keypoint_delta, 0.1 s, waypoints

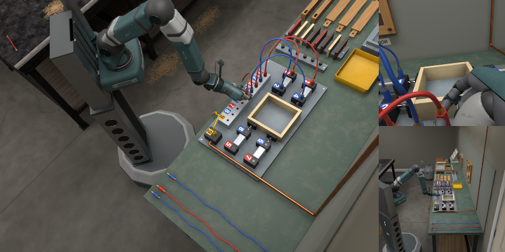R 70 1189 797, 67 66 34, 48 -4 -87, 2, tips 16 34 106, 19 58 109, 6 45 62. Base. Camera 2100, -14 87 48, 99 16 0

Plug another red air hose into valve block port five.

R501498500500502496496503504t505521487i505478482m500500501 B500500500
